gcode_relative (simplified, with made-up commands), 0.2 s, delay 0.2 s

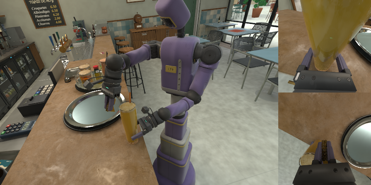R 504 -121 218, 36 -9 -93, -12 -99 5, 12. L 459 -64 54, 80 -56 -21, -57 -82 0, 59. Camera 818 257 567, -69 -49 -53, -53 84 -9

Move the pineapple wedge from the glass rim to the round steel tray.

T1 G91 G1 X-20.3 Y-39.7 Z-19.2 A-5.1 B2.6 C3.5 S8.7
T2 G91 G1 X1.7 Y1.5 Z4.4 A0.0 B0.0 C0.0 S50.3
